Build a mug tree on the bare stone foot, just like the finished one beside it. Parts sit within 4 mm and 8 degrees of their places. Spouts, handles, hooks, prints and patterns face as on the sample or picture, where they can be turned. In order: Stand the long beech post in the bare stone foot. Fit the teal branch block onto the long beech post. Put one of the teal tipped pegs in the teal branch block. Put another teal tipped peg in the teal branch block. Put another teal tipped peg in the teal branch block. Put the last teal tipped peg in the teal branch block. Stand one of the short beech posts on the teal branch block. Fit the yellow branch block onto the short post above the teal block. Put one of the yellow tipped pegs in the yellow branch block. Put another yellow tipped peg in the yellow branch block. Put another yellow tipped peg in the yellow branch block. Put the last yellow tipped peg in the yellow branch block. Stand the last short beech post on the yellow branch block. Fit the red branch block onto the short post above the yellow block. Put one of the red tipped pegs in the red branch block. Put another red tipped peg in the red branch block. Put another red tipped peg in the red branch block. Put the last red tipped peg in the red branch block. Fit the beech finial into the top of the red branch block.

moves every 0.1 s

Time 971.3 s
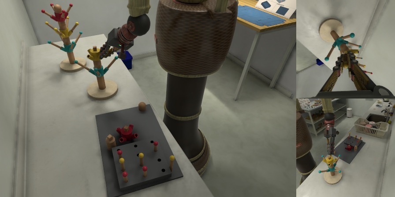C541 R447614460439566544421452463010e501464445

R500499502497501497500
R500498502497501496500
R501497502497501497518
R501497502498501498500
hold
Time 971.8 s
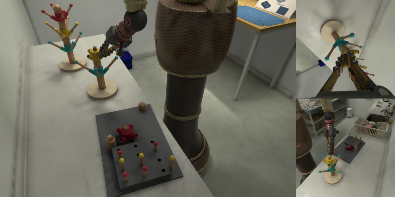C541 R447613460443571542418455465010e500461448

hold
hold
hold
R502498501
R505494498
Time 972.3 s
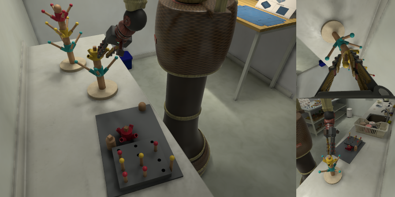C541 R447613460443571542418455465028e500461448

R509489495
R513483492
R516479491
R516479490498500501500
R515481490496499502500
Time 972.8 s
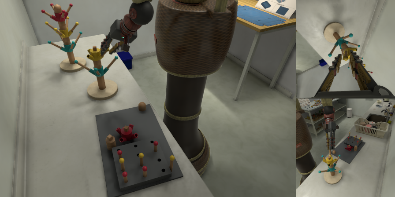C541 R453606456443571542418455465028e507454448

R514484487493500503500
R515488481489501504500
R516494470484506504500
R518500460479510503500
R519507450474516502500
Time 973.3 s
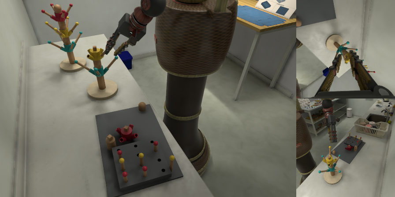C541 R461600444440574530420444479028e517448450

R519511446471521500500
R518514445470525498500
R516515448470528495500
R515515451472530493500
R514515452474532492500
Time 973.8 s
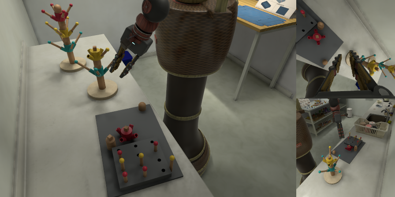C541 R470607416451586513423451541028e520452446

R515515454477533491500
R515515455479533490500
R514516455482534490500e491517480
R515517455484535489500e490521477
R516518454487537488500e488525474
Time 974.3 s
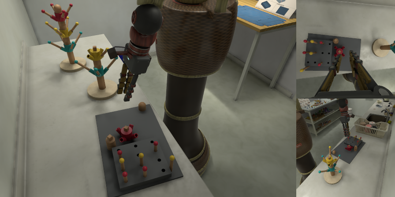C541 R478617390473596502465488593028e518459437

R516518452488538487500e489527473
R518521451491537488500
R518522451494535488500
R519523452496532489500
R517524454497528491500
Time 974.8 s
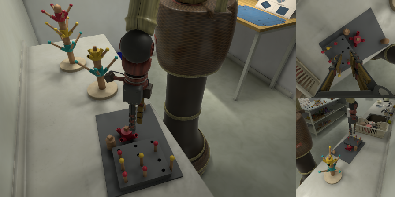C541 R487628364494600501527501596028e515474423

R515526462498523494500
R512526470499517497500
R508521483499510499500
R504514494499505500500
R500507500
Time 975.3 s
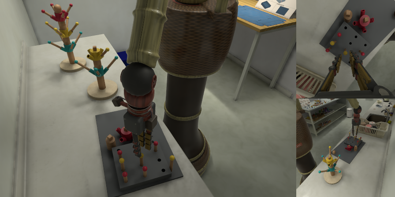C541 R492640350500600501551499586028e515490415

R500502502
hold
hold
R501499501
hold
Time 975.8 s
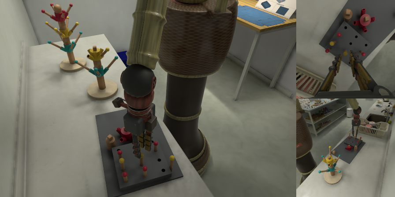C541 R492642350500600500552500585028e515491415

hold
hold
hold
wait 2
R500503502498500500500
R499510503497500501500
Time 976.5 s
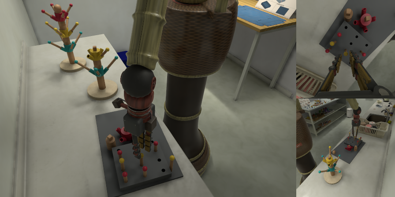C541 R492643350500600498552502585028e515491415

R499519503
R500525502499500501500
R500529501499500501500
R501530501499500501478
R501524501
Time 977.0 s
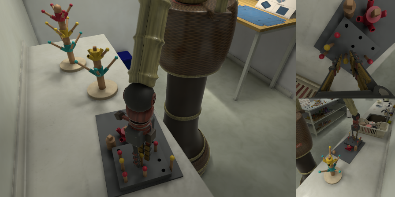C541 R492658350498600497552503585028e514502413

R501515501
R500505501
hold
hold
R501498501500500500494
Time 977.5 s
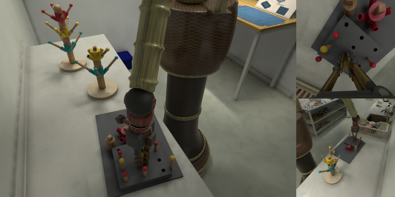C541 R491661350498600497552504585011e514506412

R501499501500500500494
R501498501500500500495
hold
hold
hold
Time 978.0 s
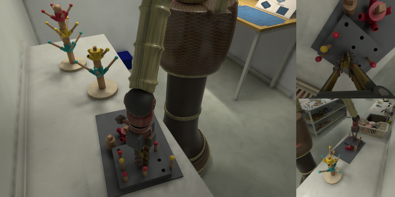C541 R492661350498600497552504585010e514506412

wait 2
R500491501
R500483501
R500476502
R498475506500502500500
R492476517500505498500
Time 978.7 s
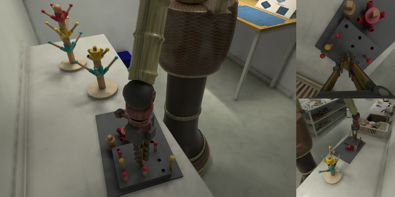C541 R491654350498600497552504585010e514499414

R485479529501509496500
R478477542503516494500
R471474551504522493500
R468472556505528491500
R466471557507532490500
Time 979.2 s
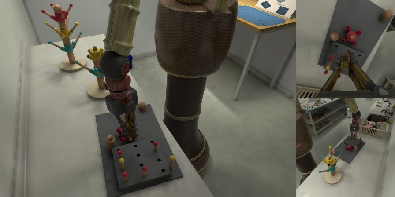C541 R478641372508600499576494564010e501485425

R466470556508536489500
R465470555509539488500
R465470554510541488500
R465470552512541487500
R465470550513541487500
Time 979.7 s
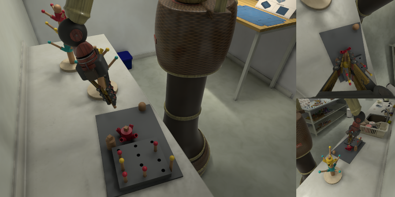C541 R459627400530595501595470499010e482475444

R465470550513541487500
R464470549514541487500
R464470549515540486500
R464471550515539485500
R463471551515539485500
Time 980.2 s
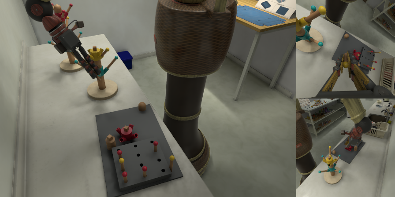C541 R442613422549587495565459436010e466473464

R462472553515538485500
R462473555515536485500
R465478559514534485500
R469483561512531486500
R476492562509527489500
